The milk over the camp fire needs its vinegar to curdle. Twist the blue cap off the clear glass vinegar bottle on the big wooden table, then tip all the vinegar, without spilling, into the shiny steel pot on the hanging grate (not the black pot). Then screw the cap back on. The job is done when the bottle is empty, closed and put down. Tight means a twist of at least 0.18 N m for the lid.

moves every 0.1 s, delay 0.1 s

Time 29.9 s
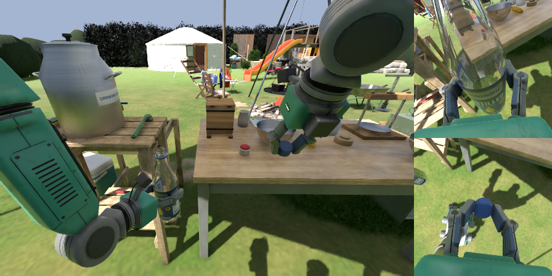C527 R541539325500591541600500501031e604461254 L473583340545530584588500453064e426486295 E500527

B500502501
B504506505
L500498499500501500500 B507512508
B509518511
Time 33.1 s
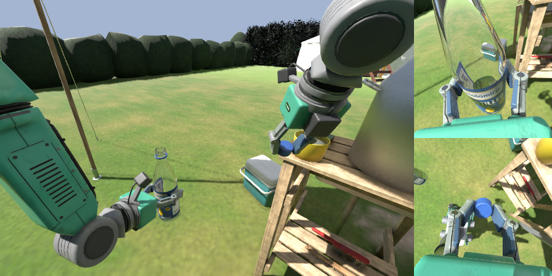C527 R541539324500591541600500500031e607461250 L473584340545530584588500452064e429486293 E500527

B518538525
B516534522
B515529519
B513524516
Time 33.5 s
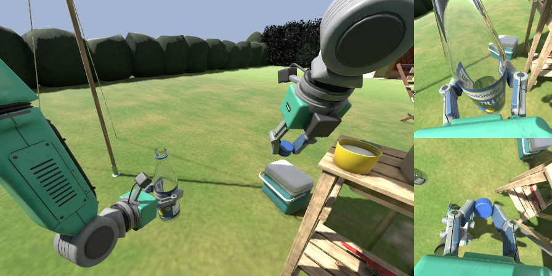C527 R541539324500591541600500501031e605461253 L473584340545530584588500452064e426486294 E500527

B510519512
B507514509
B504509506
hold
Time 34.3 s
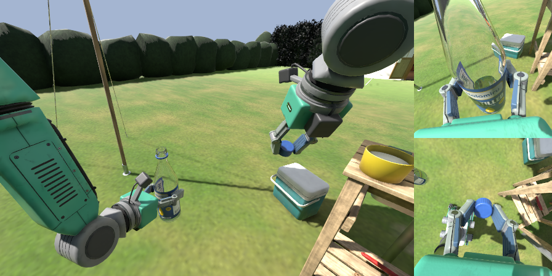C527 R541539325500591541600500501031e604461253 L473583340545530584588500453064e425486294 E500527

hold
hold
hold
hold
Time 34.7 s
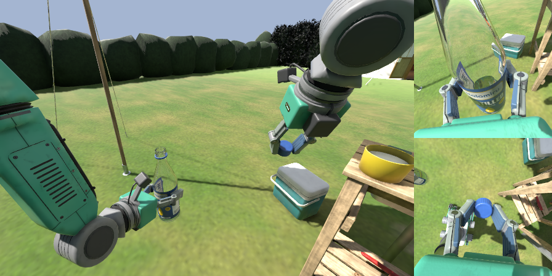C527 R541539325500591541600500501031e604461253 L473584340545530584588500453064e425486294 E500527

hold
B501500500
B504501499
B508502498
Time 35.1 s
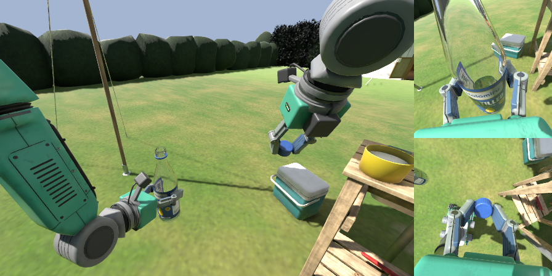C527 R541539325500591541600500501031e604461253 L473583340545530584588500453064e425486294 E500527

B512503497
B515503496
B518504495
B521505494
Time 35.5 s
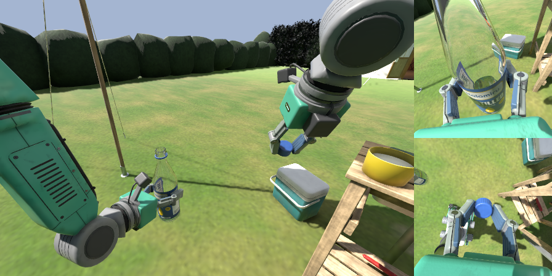C527 R541539325500591541600500501031e604461253 L473583340545530584588500453064e425486294 E500527

B525506493
B528506492
B531507491
B534507491
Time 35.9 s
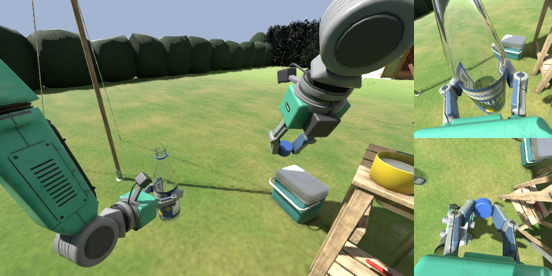C527 R541539325500591541600500501031e604461253 L473584340545530584588500453064e425486294 E500527

B537508490
B540509489
B543510488
B546510487
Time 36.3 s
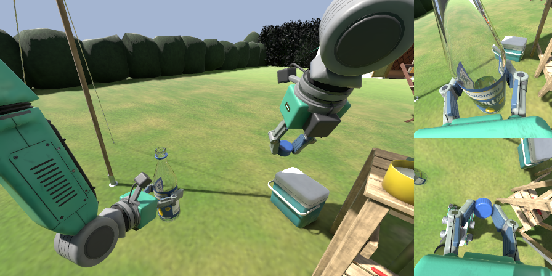C527 R541539325500591541600500501031e604461251 L473583340545530584588500453064e425486291 E500527

B548510487
B551511486
B553512485
B556512484
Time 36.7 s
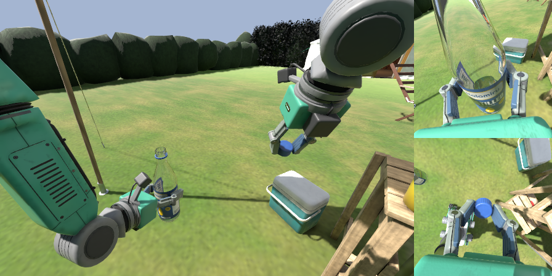C527 R541539325500591541600500501031e604461251 L473583340545530584588500453064e425486291 E500527

B558513484
B560513484
B562514483
B564514482
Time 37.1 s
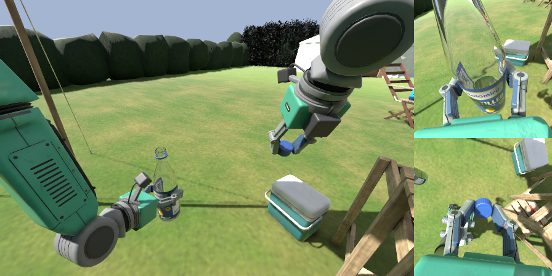C527 R541539325500591541600500501031e605461250 L473583340545530584588500453064e425486290 E500527

B566514482
B567514482
B569515481
B570515480
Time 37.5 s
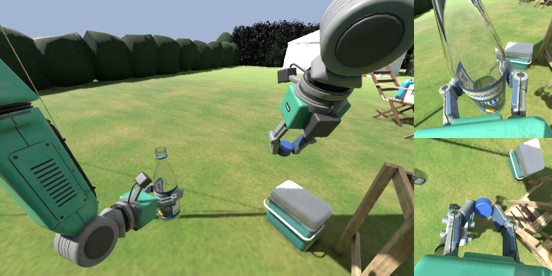C527 R541539325500591541600500501031e604461253 L473583340545530584588500453064e425486294 E500527

B572515480
B572515480
B573516480
B574516480
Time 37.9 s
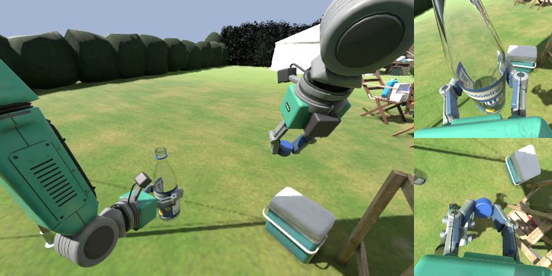C527 R541539325500591541600500501031e604461253 L473584340545530584588500453064e425486294 E500527

B575516479
B575516479
B575516479
B575516479
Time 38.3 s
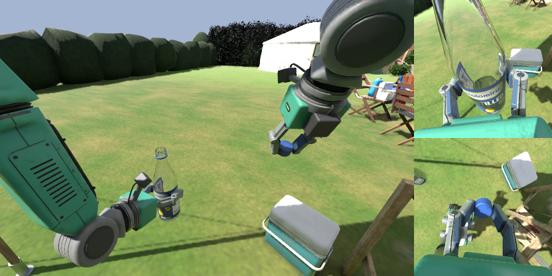C527 R541539325500591541600500501031e605461250 L473584340545530584588500453064e426486289 E500527

B575516479
B575516480
B575516480
B574516479
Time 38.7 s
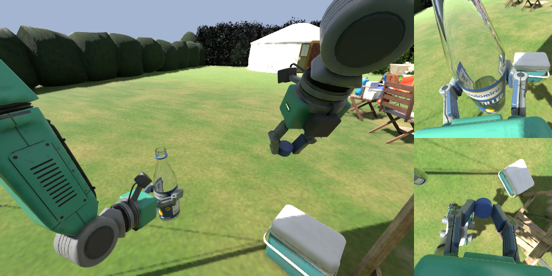C527 R541539325500591541600500501031e605461250 L473584340545530584588500453064e426486289 E500527

B573515479
B573515480
B572515481
B571515481
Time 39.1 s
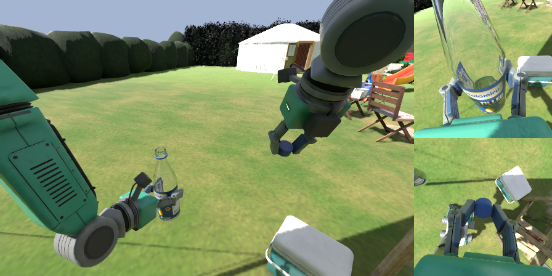C527 R541539325500591541600500501031e605461250 L473584340545530584588500453064e426486289 E500527

B569515481
B568515481
B566514481
B565514482
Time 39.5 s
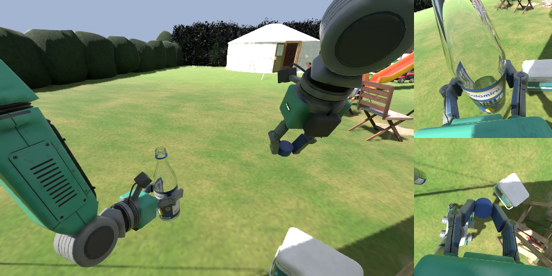C527 R541539324500591541600500501031e605461250 L473584340545530584588500453064e426486290 E500527

B562514483
B561513483
B559512484
B556512485
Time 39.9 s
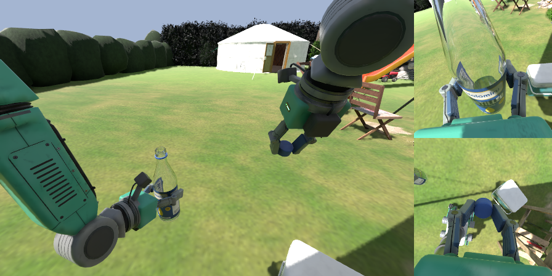C527 R541539324500591541600500501031e605461250 L473584340545530584588500453064e426486290 E500527

B553512485
B552512485
B550511486
B546510487
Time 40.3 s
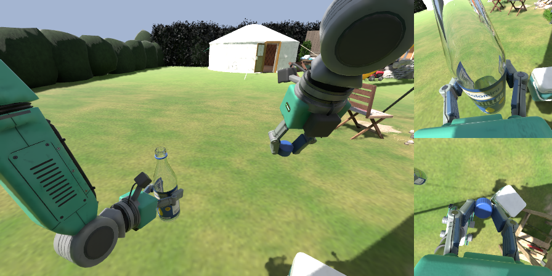C527 R541539324500591541600500501031e605461251 L473584340545530584588500453064e426486291 E500527

B543509488
B541509489
B538509490
B535508490
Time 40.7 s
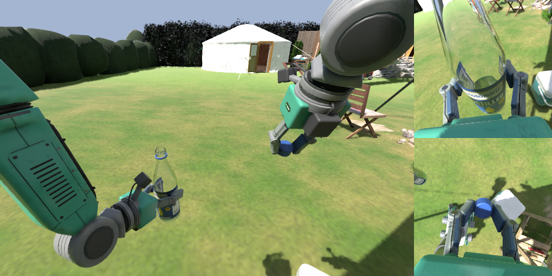C527 R541539324500591541600500501031e604461253 L473584340545530584588500453064e425486294 E500527

B532507491
B529506492
B525506493
B522505494
